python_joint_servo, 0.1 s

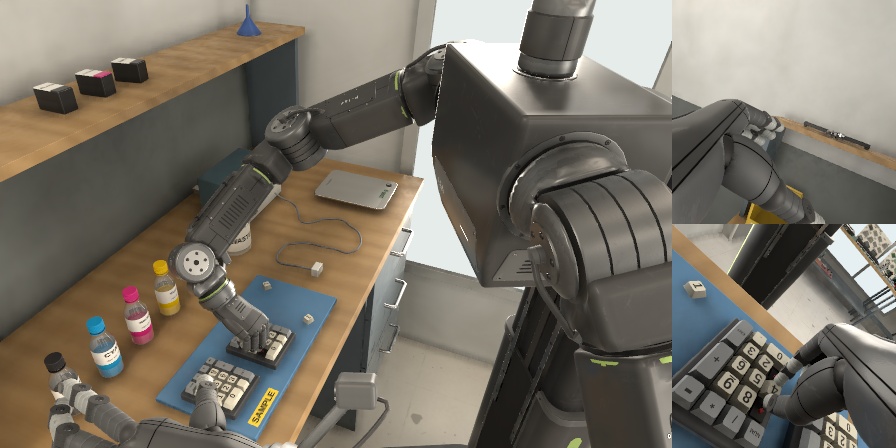R joints 63 22 -100 67 110 -76 -117, 421 -87 48, 0 0 -100, -90 43 0, 4, tips 13 27 104, 13 50 105, 6 37 59, -8 34 53, -17 33 48. L joints -17 37 31 133 82 -35 34, 446 283 423, 51 -82 -26, -82 -38 -42, 81, tips 13 10 103, 18 -89 104, 3 -89 105, -11 -90 102, -24 -88 86. Torso joints 847. Base. Camera 323 513 732, -7 -82 -57, -100 6 3
right.servo_j([1.097, 0.385, -1.746, 1.162, 1.925, -1.319, -2.048])
right.gripper.move(0.004)
right.move_thumb(0.013, 0.027, 0.104)
right.move_index(0.013, 0.050, 0.105)
right.move_middle(0.006, 0.037, 0.059)
right.move_ring(-0.008, 0.034, 0.053)
right.move_little(-0.017, 0.033, 0.048)
left.servo_j([-0.305, 0.646, 0.542, 2.328, 1.431, -0.608, 0.602])
left.gripper.move(0.081)
left.move_thumb(0.013, 0.010, 0.103)
left.move_index(0.018, -0.089, 0.104)
left.move_middle(0.003, -0.089, 0.105)
left.move_ring(-0.011, -0.090, 0.102)
left.move_little(-0.024, -0.088, 0.086)
torso.move(0.847)
base.move(0.000, 0.000, 0.000)

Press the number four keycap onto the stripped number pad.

right.servo_j([1.104, 0.373, -1.781, 1.143, 1.951, -1.298, -2.065])
right.gripper.move(0.000)
right.move_thumb(0.013, 0.030, 0.104)
right.move_index(0.013, 0.047, 0.104)
right.move_little(-0.018, 0.033, 0.048)
left.servo_j([-0.305, 0.646, 0.541, 2.327, 1.432, -0.607, 0.600])
